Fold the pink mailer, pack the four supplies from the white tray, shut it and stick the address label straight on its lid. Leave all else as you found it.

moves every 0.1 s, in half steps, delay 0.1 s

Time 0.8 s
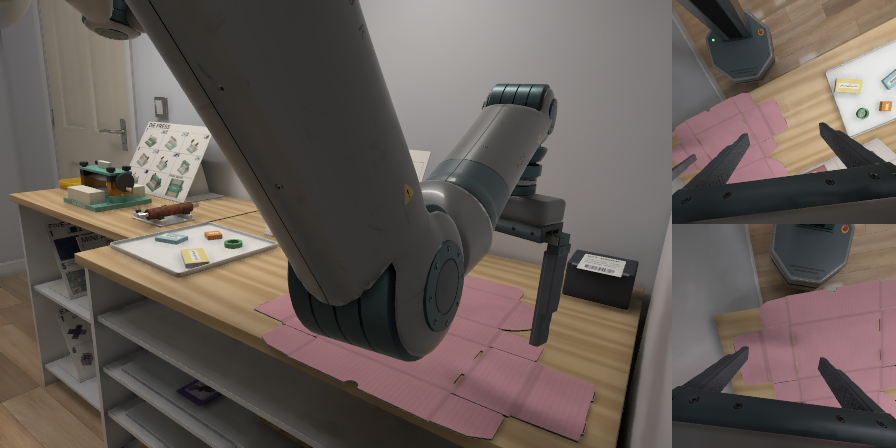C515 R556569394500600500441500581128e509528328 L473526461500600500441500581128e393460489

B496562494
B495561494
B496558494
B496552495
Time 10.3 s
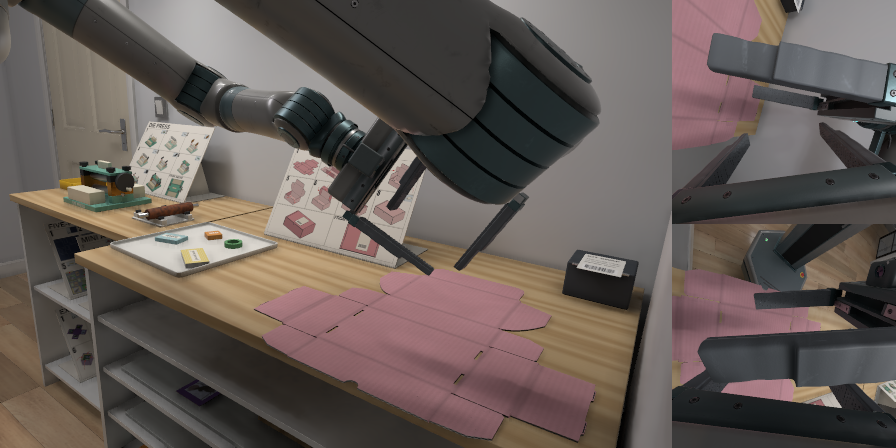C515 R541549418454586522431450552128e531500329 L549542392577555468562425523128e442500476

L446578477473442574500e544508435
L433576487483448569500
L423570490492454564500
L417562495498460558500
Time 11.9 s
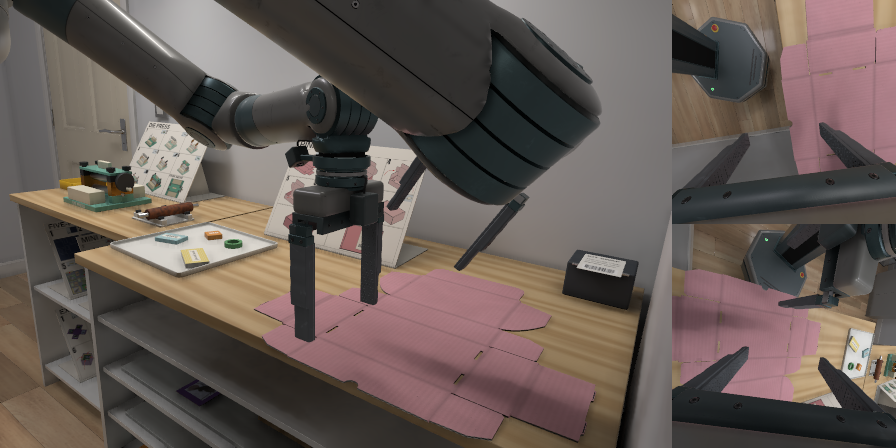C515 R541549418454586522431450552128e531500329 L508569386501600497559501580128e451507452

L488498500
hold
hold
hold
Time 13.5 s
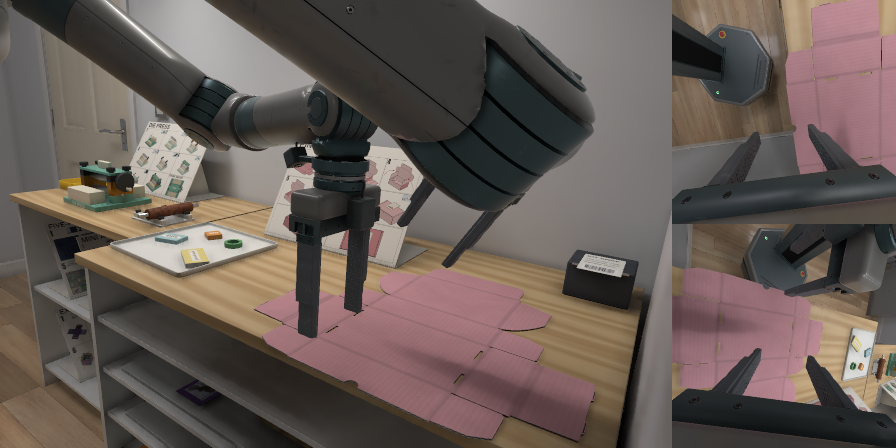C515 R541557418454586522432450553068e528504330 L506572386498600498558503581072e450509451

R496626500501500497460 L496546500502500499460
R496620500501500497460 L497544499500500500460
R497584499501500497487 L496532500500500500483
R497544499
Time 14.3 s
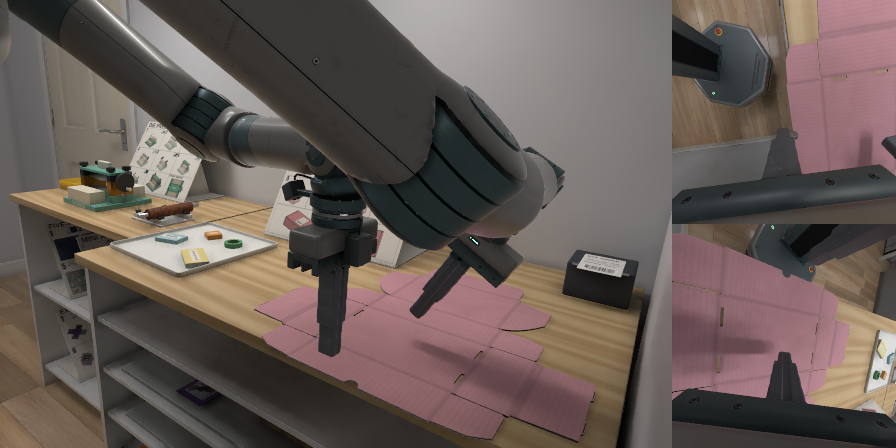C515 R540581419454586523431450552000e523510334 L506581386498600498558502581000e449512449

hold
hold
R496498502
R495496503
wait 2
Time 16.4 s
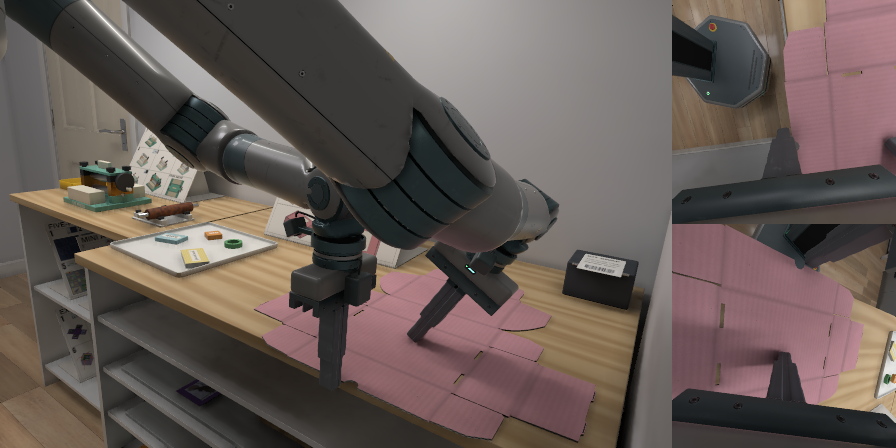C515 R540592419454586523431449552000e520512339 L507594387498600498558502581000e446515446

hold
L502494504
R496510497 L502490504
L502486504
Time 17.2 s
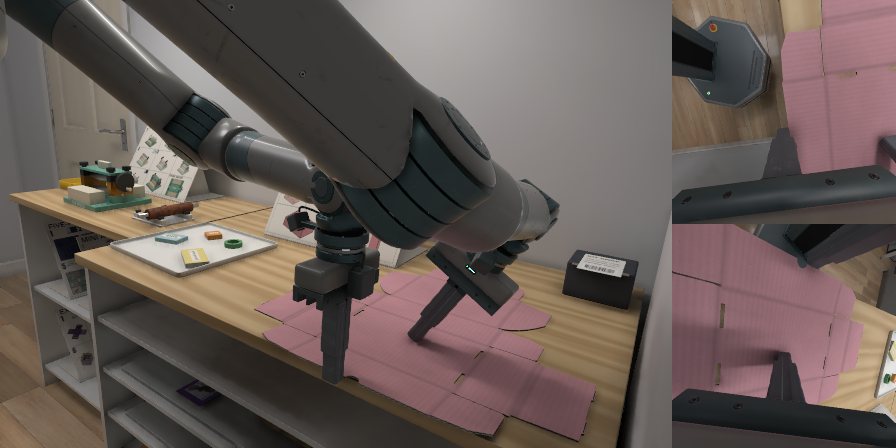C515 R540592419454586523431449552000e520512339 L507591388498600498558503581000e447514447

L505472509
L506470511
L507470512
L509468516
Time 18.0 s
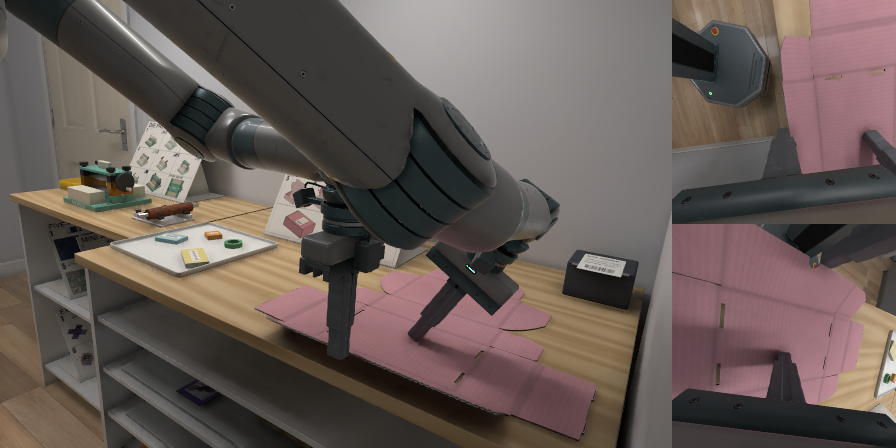C515 R541592419454586523431449552000e520512339 L509583391498600498559503581000e449511450

L506486511
hold
L499496503
L488502486504500495500
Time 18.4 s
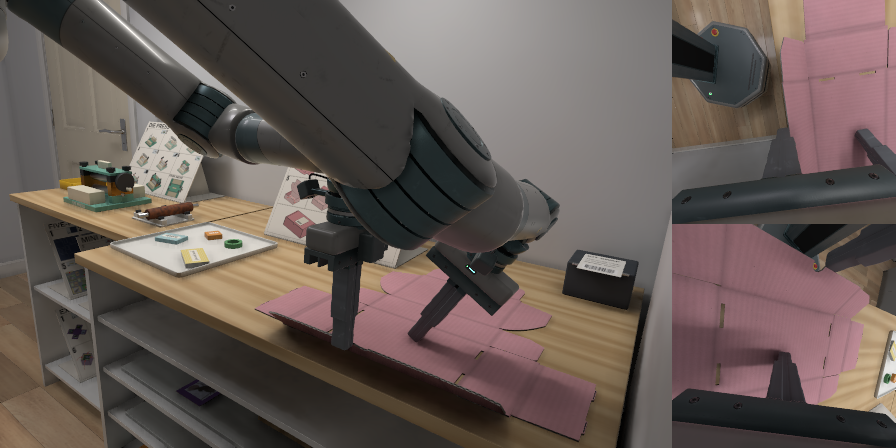C515 R541592419454586523431449552000e520512339 L510581392498600498558503581000e449510451

L476508470510500492500
L472516461516500487500
L475522468519500485500
L485518481
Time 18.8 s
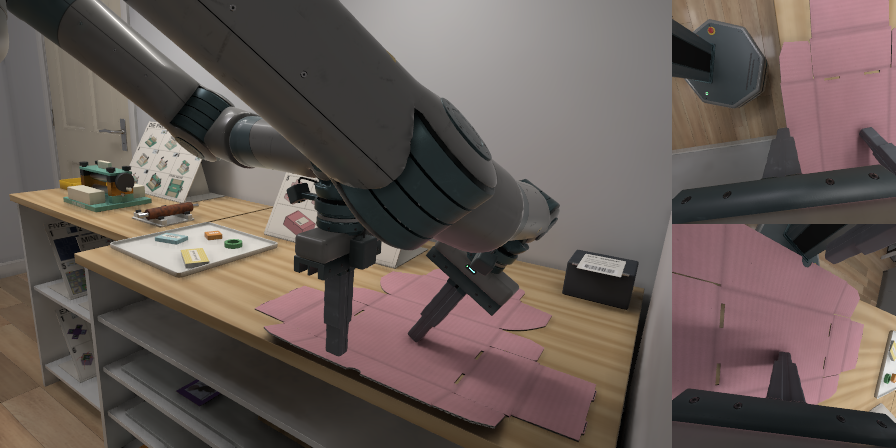C515 R541592419454586523431449552000e520512339 L507583387503600504558496581000e448513447

L491510491508500493500
hold
hold
L498498501
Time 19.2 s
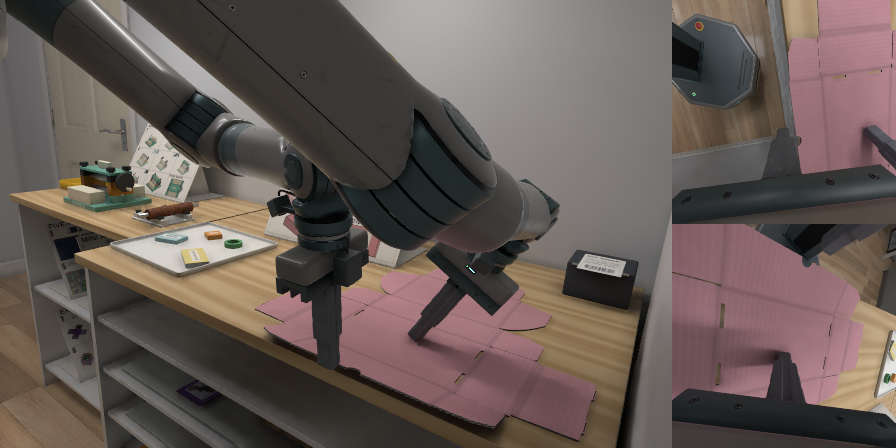C515 R541592419454586523431449552000e520512339 L506585386507599509558489581000e448514446

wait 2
L503522505511500494500
L506542511520500487500
L507548512520500487500e502508478
L508534514
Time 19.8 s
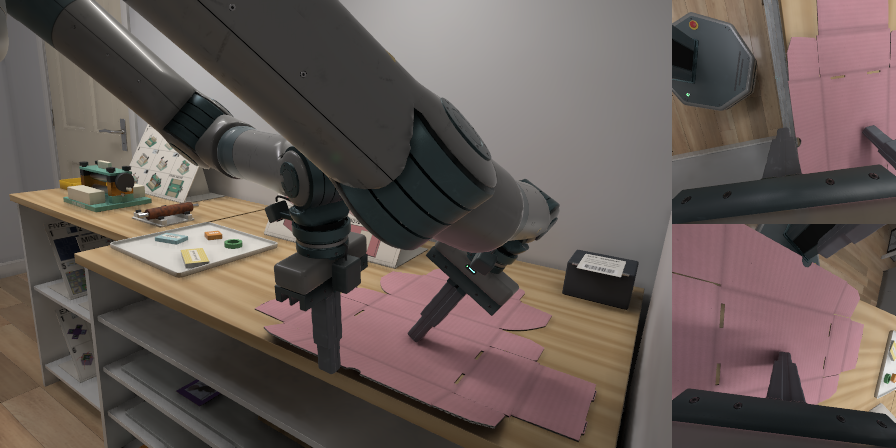C515 R541592419455586523431449552000e520512339 L507589387510598515557482580000e448515443

L509514516510500492500
L510502518513500491500
L510488518521500484500
L510480515528500480500
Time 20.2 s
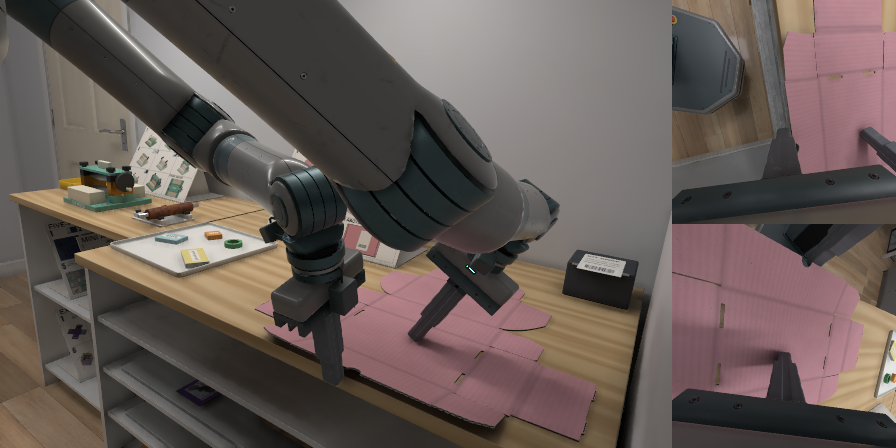C515 R541592419455586523431449552000e520512339 L508592389515596522556473578000e449515442

L511470517530500476500
L513466520530500479500
L514460522515500490500
L514460522498500501500
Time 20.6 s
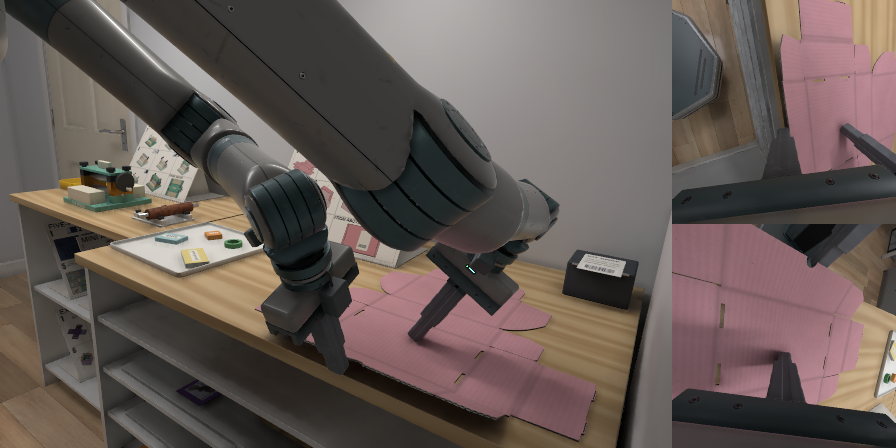C515 R541592419455586524431449552000e520512339 L510588391527589537552454572000e451514439

L515466524491500505500
L517474527491500505500
L524478535491500505500
L530478545490500508500
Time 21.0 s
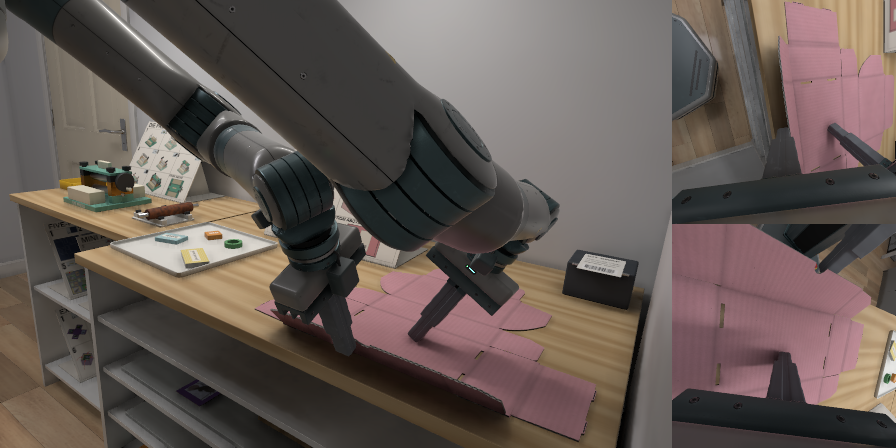C515 R541592419455586523431449552000e520512339 L512583395525591534553458574000e452511444

L535484551485500510500
L536490553483498511500e505472543
L534500554485498510500
L534510554489500509500
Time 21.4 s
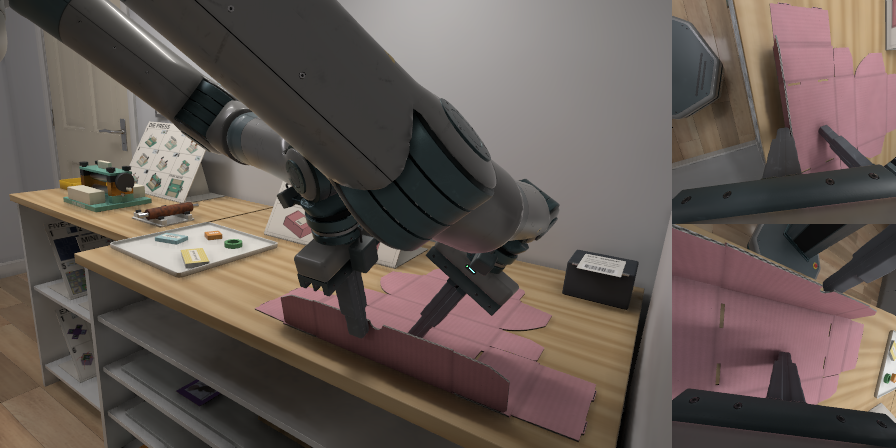C515 R541592419455586524431449552000e520512339 L518580402519594527555467577000e452507450

L532524551491500505500
L529532548
L519528535
hold
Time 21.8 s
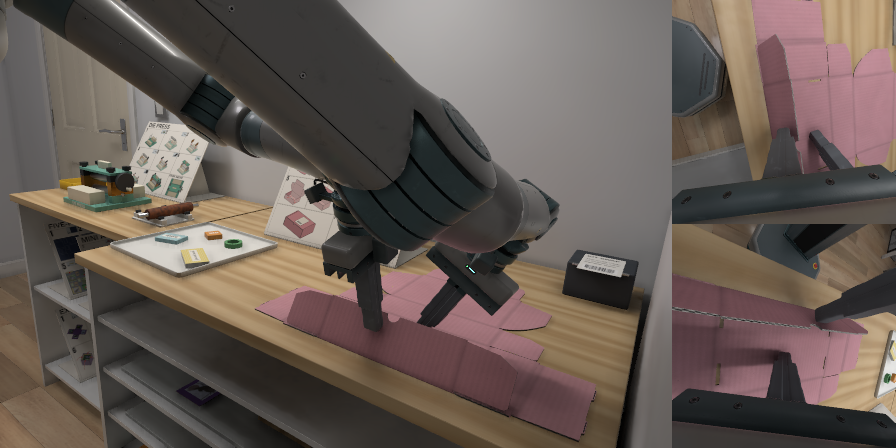C515 R541592419455586523431449552000e520512339 L524583409516596522556472578000e452506453

hold
L497502504
L485486485497500504500
L470472466494500506500
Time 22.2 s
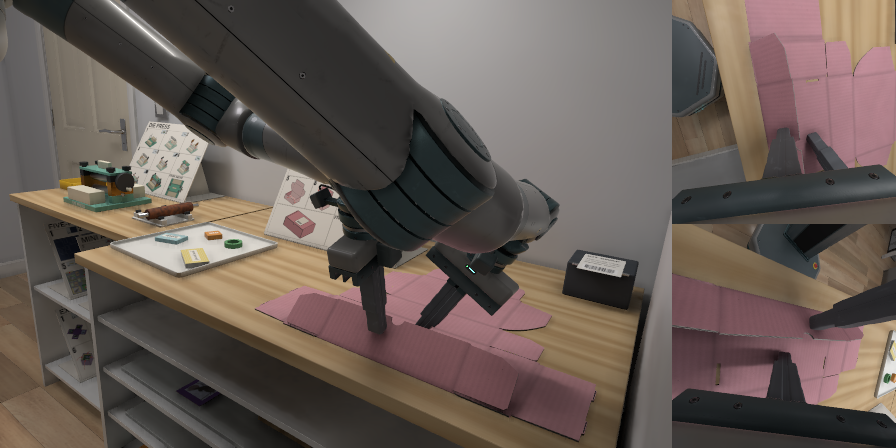C515 R541592419455586524431449552000e520512339 L524584410517596522556472578000e452506453

L458470448490500508500
L452480437487500509500
L450498434485500510500
L447510440485498510500
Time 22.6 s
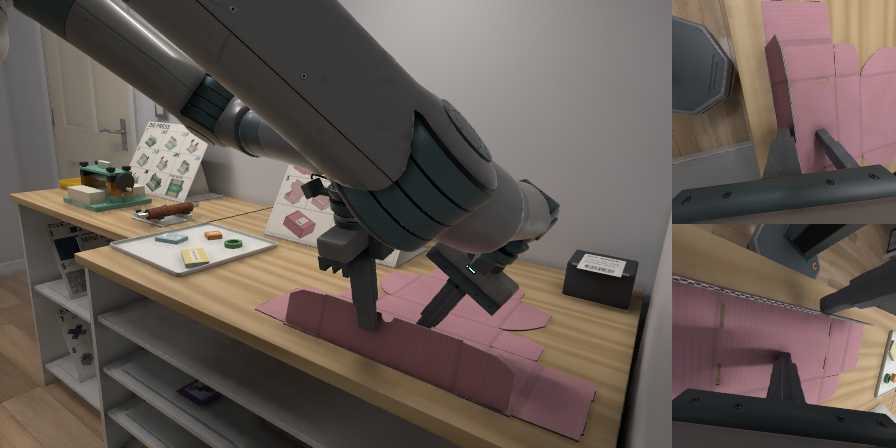C515 R541592419455586523431449552000e520512339 L518580402512598517557479579000e451507452

L428520481485490506500e462530526
L405524527485484501500
L389526568486476499500
L382526581485474497500
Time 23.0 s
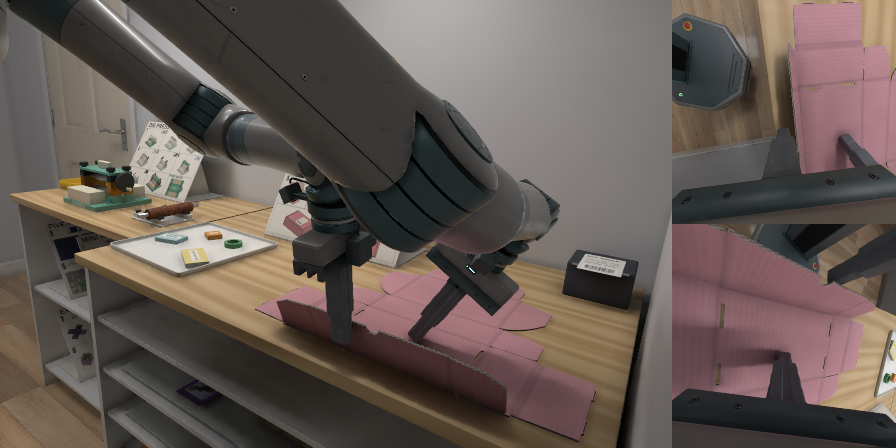C515 R541592419454586524431449552000e520512339 L503584402509599509551488585000e442513460

L383524585485474497500
L390522579487476498500
L421516555490482499500
L456508529
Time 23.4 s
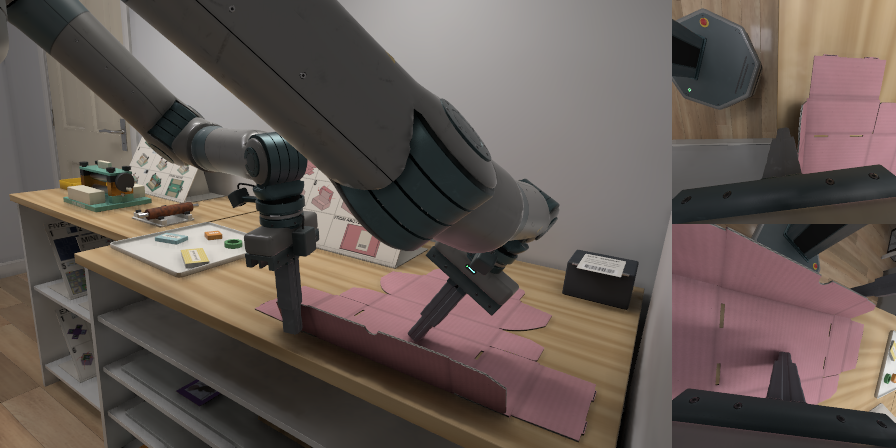C515 R541592419455586523431450552000e520512339 L486588415510599503539494592000e422519475

hold
hold
hold
hold
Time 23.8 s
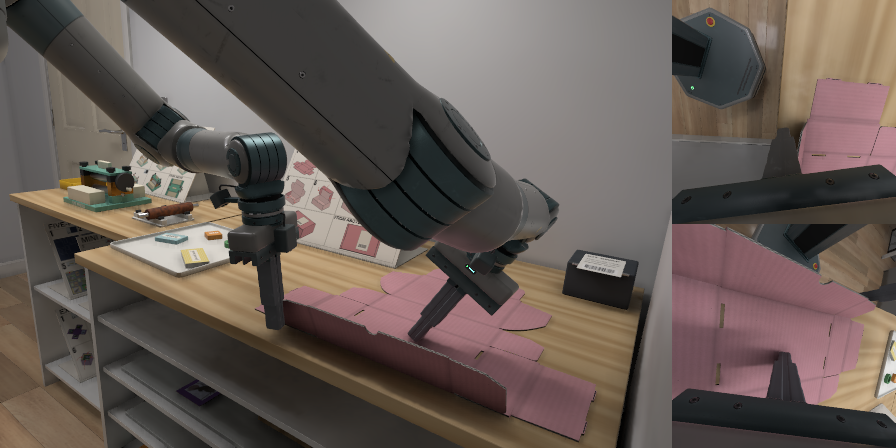C515 R541592419455586523431449552000e520512339 L484588416510599502537495593000e420519477

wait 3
L500500500
hold
hold
L508500523495486498500
L517500543488472495500
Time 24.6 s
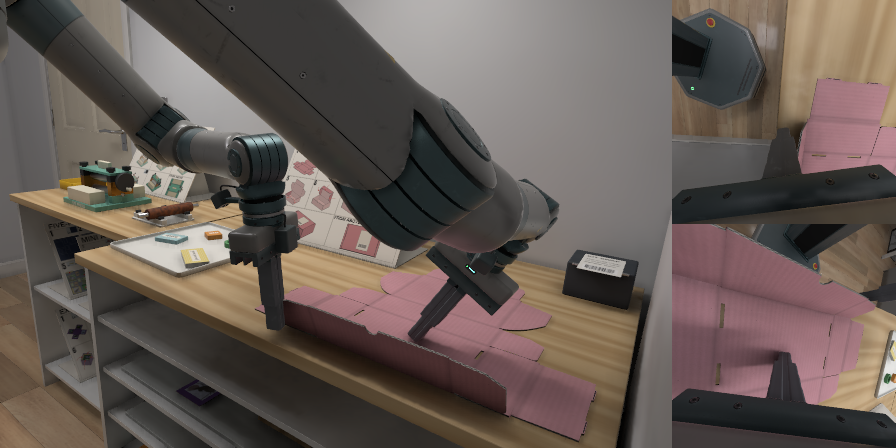C515 R541592419455586523431450552000e520512339 L484588416510599501536495593000e419519477

L529500557483462494500e466494530
L539500554480458493500
L547500545481458494500
L552502533479456495500
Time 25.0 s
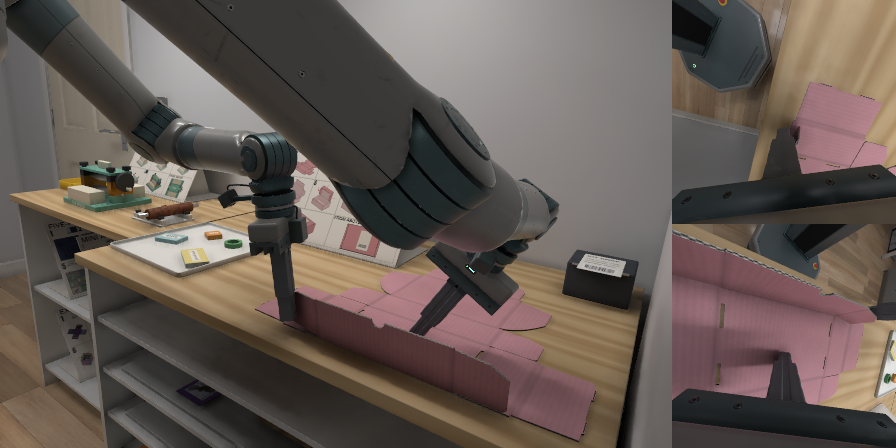C515 R541592419455586523431450552000e520512339 L490588425514599494514505599000e414518481

L555502520481456494500
L554502511481456494500
L553500501481456494500
L549498494481456494500
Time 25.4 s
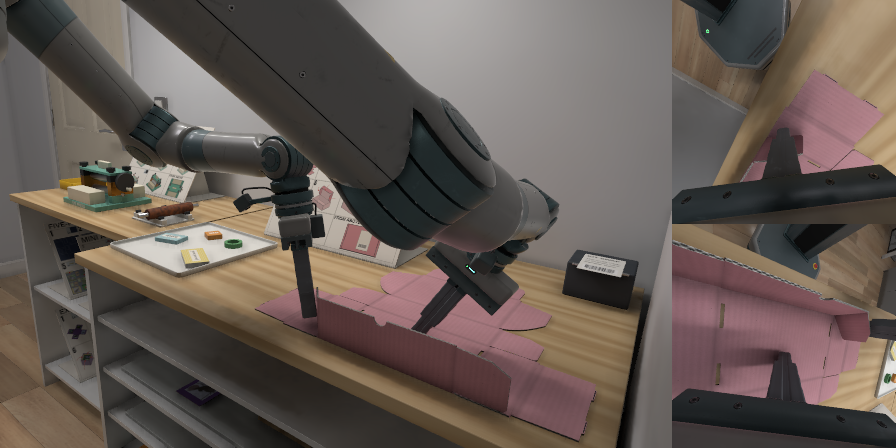C515 R541592419455586523431450552000e520512339 L499589427518597486489516598000e413521479

L548498487483456494500
L543498483483456494500
L540498478481456494500
L536498474479456495500
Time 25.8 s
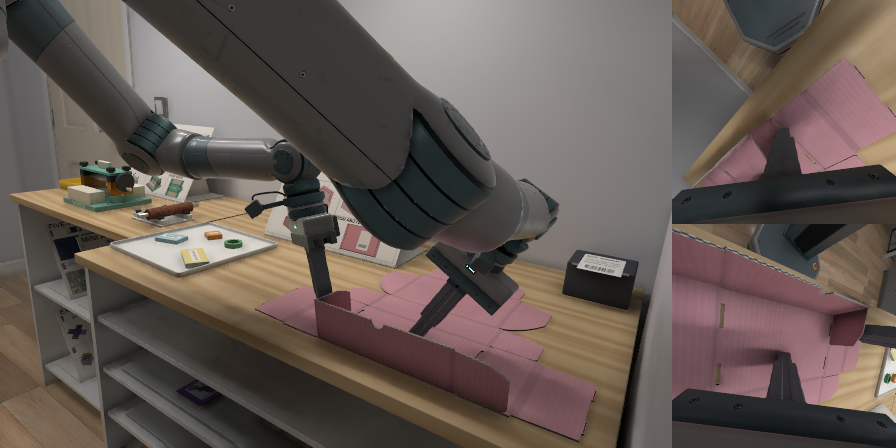C515 R541592419455586523431450552000e520512339 L507588425525595481466527590000e413524474

L532500467479458495500
L528500460479458495500
L522500449479458500500
L515498444481458503500e505526451
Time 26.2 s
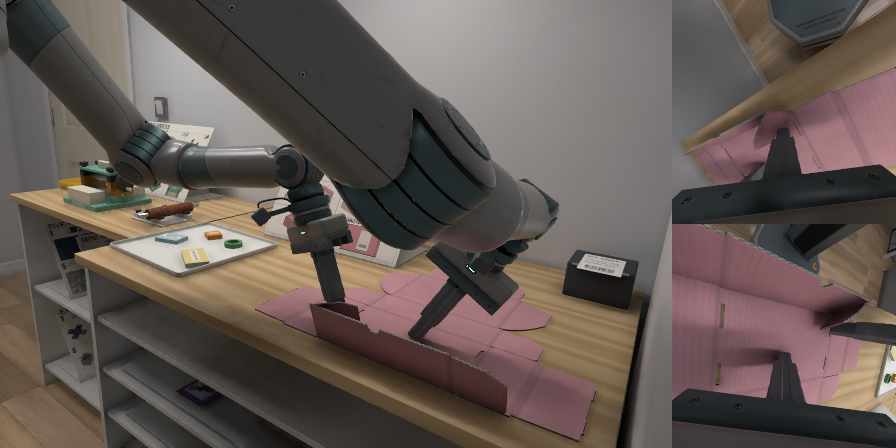C515 R541592419455586523431450552000e520512339 L512589419531592477446537575000e412529467

L510498456489470504500
L500500479493482504500
L494500517495480507500
L481500552495472512500
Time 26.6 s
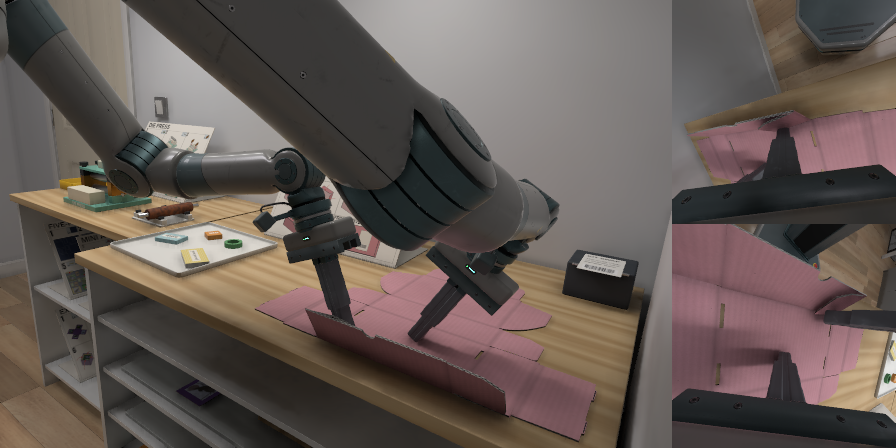C515 R541592419455586523431449552000e520512339 L513589414532592476434540564000e412532463

L454498573503474521500
L430498584513482527500
L446494593518492529500
L480490605518498529500
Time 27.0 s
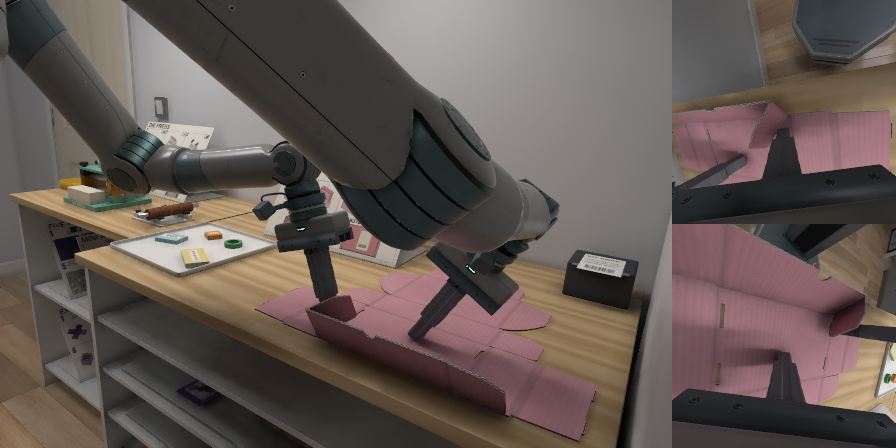C515 R541592419455586523431450552000e520512339 L504588427523596484422528556000e410530467

L512486612516500525500
L523486615516500525500
L518488616517500523500
L514490616516500521500e555444529
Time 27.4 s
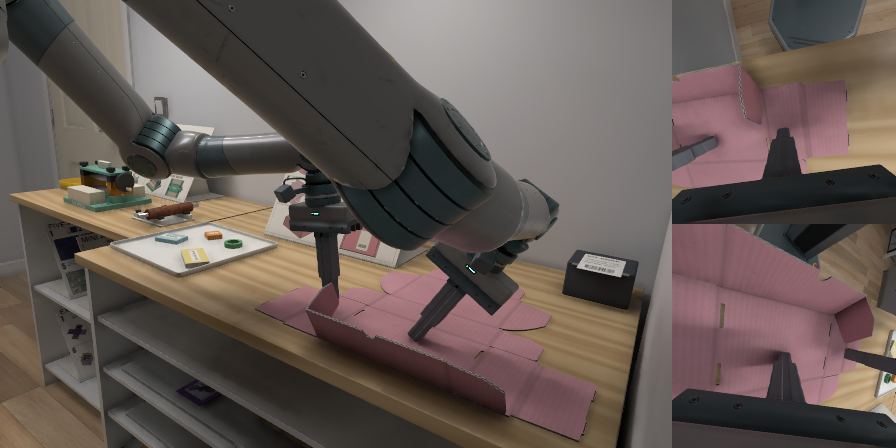C515 R541592419455586523431450552000e520512339 L507587446508599493419511558000e419522473

L510494618515500519500
L507496613514500517500
L503496580
L501496543
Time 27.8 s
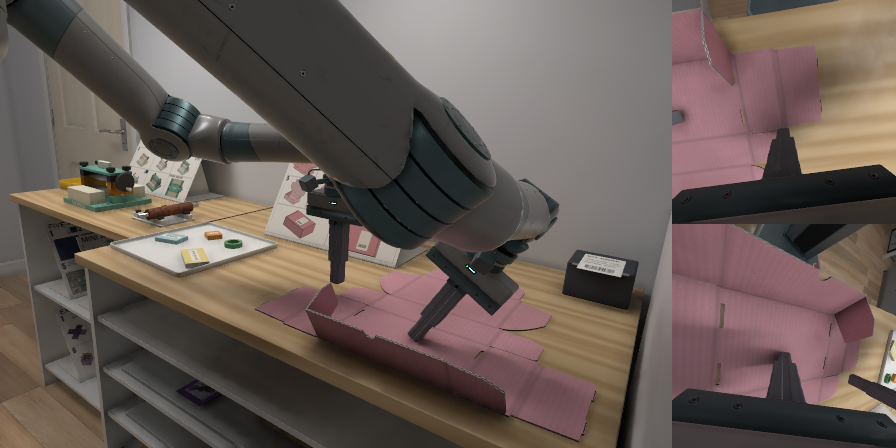C515 R541592419455586523431450552000e520512339 L509586464498600501419498558000e426515477

L499498514
hold
hold
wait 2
L501510497
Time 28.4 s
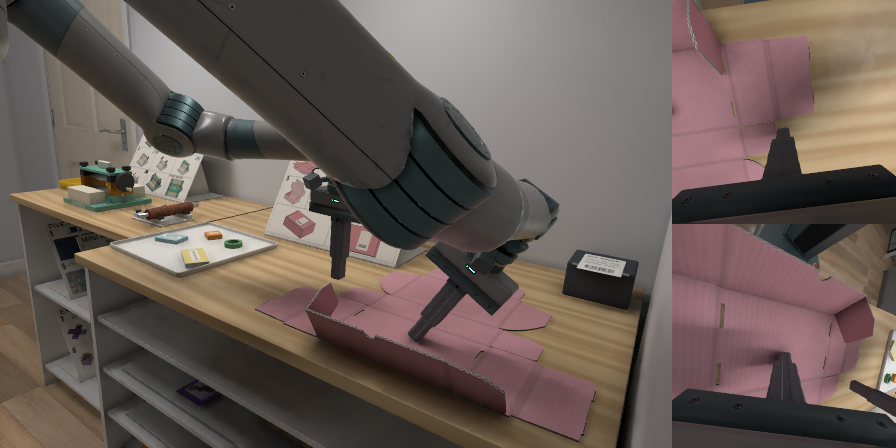C515 R541592419455586523431450552000e520512339 L509586466498600502419497558000e426514477

L501524497
L503534496
L504536498
L504530498
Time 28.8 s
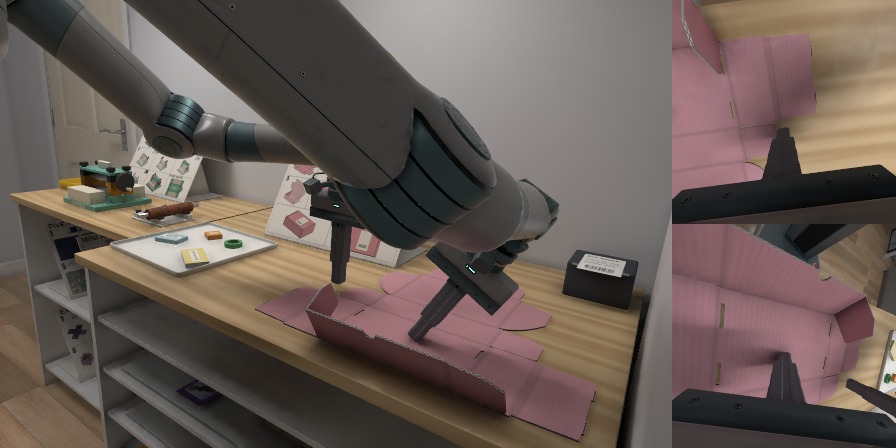C515 R541592419455586523431450552000e520512339 L509590465498600502419497558000e426515475

L504524498500500500500
L503514496
L503506496
L506502494
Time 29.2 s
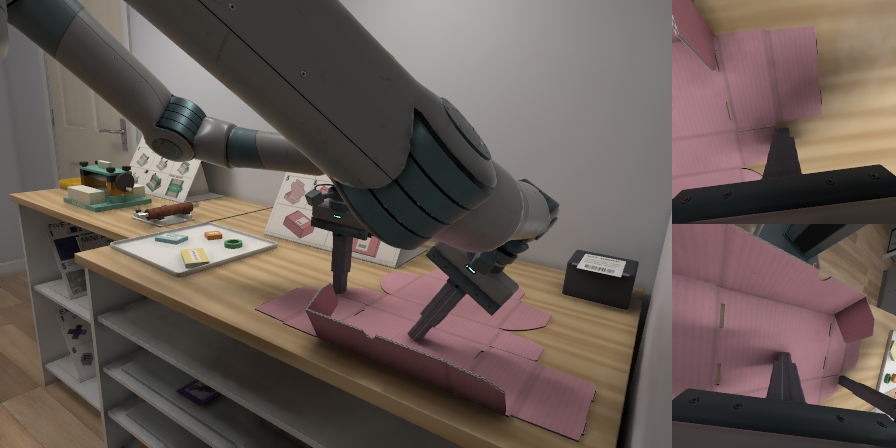C515 R541592419455586523431450552000e520512339 L510594465497600502419497558000e427516474

L508502493
L510502492
hold
L508498493
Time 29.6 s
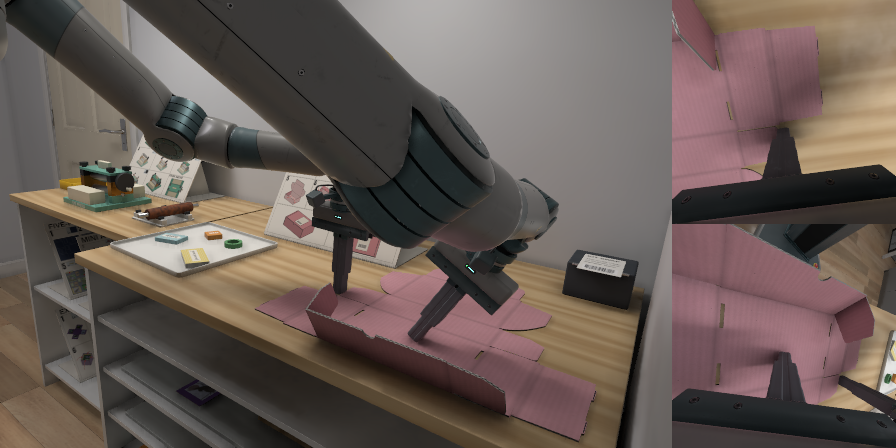C515 R541592419455586523431450552000e520512339 L510594465497600502419496558000e428515473

L508494493
L508490493
L508484493
L507478492
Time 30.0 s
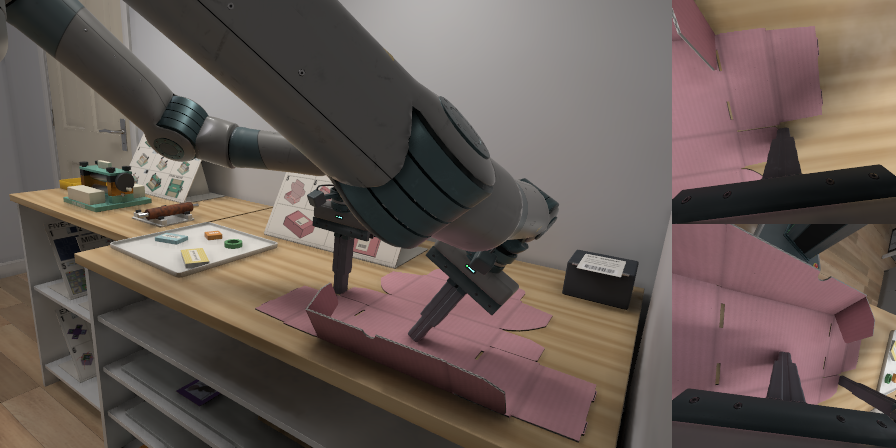C515 R541592419455586523431450552000e520512339 L510593465496600502419496558000e429515473

L507476492
L509474491
L510472490
L513468486
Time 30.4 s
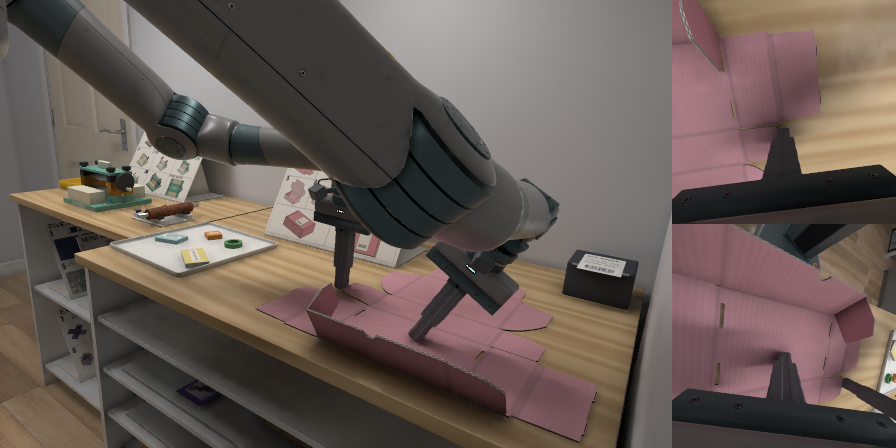C515 R541592419455586523431450552000e520512339 L511590465497600502419496558000e429514474

L515466485
L520464482
L522466481
L518476483
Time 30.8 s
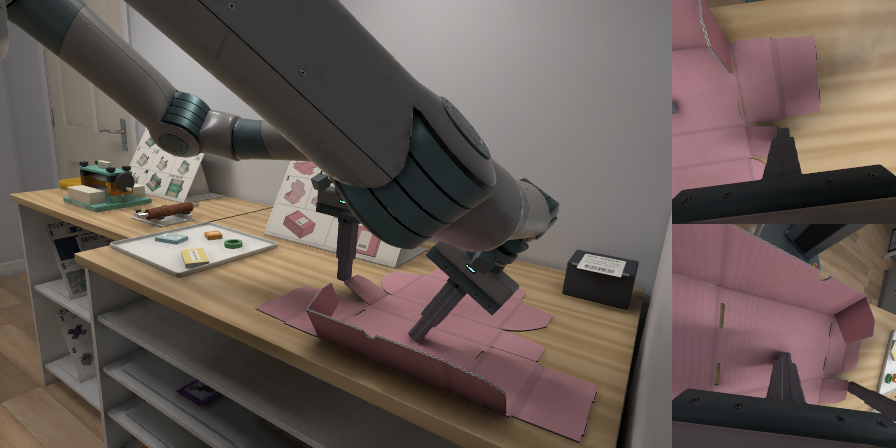C515 R541592419455586523431450552000e520512339 L513584463497600502419496558000e431513474

L510490490
L489502504495500496500
L472512515492500490500
L466520521489500483500e430522539
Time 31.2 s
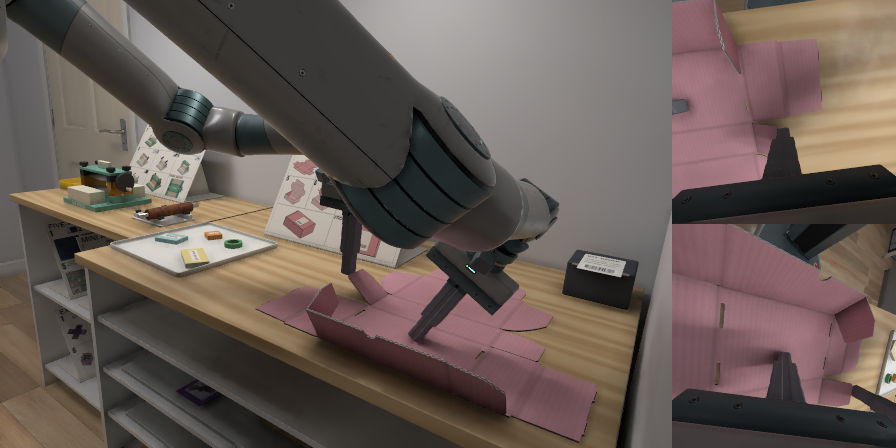C515 R541592419455586523431450552000e520512339 L513582463498600501419497558000e429513475

L470522521487500480500
L482516512489500483500
hold
hold
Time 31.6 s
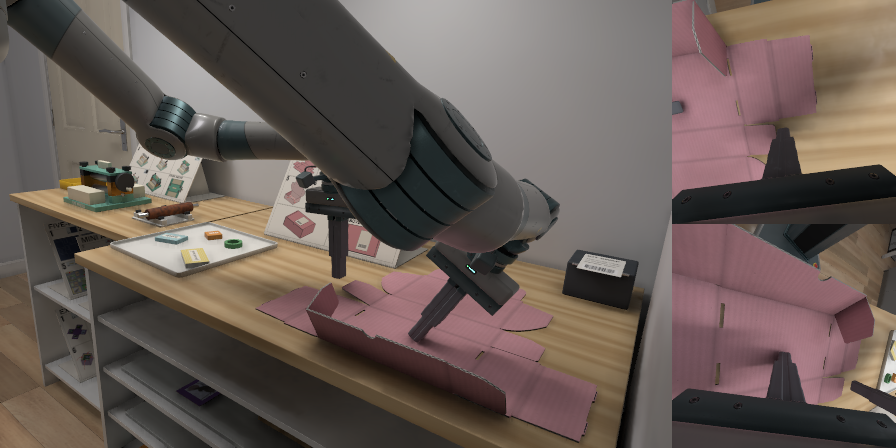C515 R541592419455586523431450552000e520512338 L509586466507600495419509558000e419516480

L500500500
hold
hold
hold
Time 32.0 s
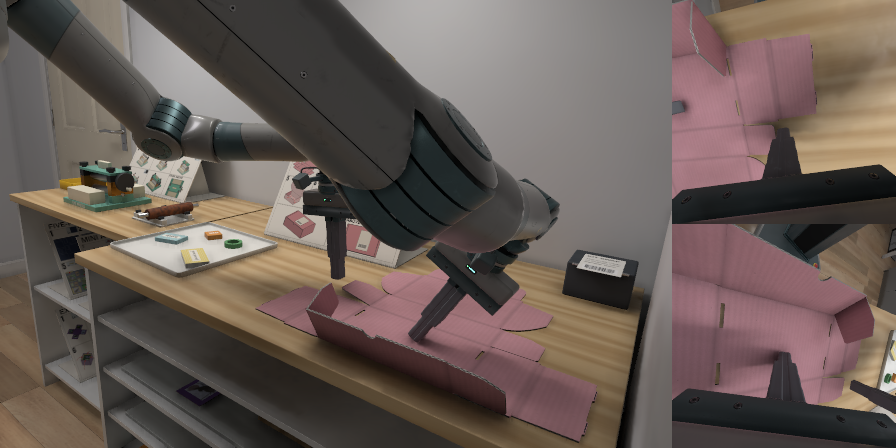C515 R541592419455586523431450552000e520512339 L509586466508600494419510558000e419516480

L504518498495500491500
L507534496489502483500
L509542495
L511532494493500488500
L515510490497498481500
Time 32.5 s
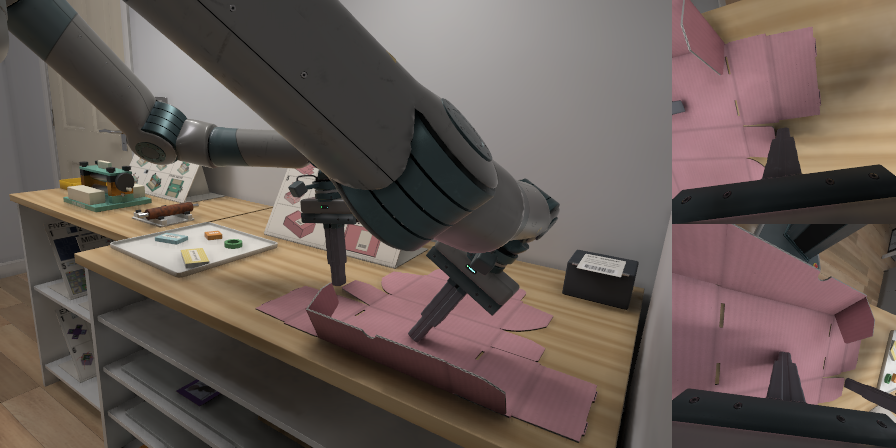C515 R541592419455586523431450552000e520512339 L510591466514598489420518558000e415519479

L520492487498496471500
L520472487506494465500
L525456484510492465500
L537448475512492473500
